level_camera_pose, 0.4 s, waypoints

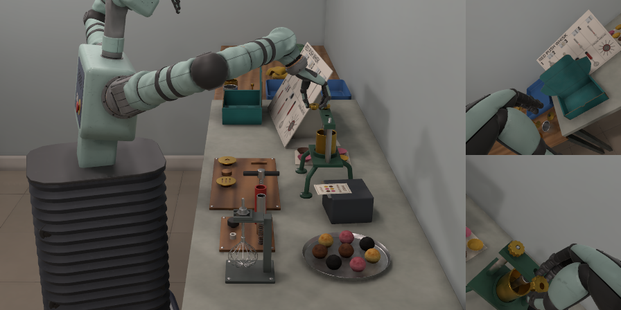R 227 589 1771, 0 100 0, 100 0 -8, 21, tips 12 22 104, 18 56 105, 3 57 105. L -250 436 2391, 0 100 0, -96 0 -28, 81, tips 13 10 103, 18 -89 104, 3 -90 105. Base. Camera 827, 0 39 92, 100 1 0
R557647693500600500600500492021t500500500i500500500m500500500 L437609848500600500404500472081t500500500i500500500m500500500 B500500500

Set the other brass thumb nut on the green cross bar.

R566646679500600500600500498007t501512497i500494498m500495498
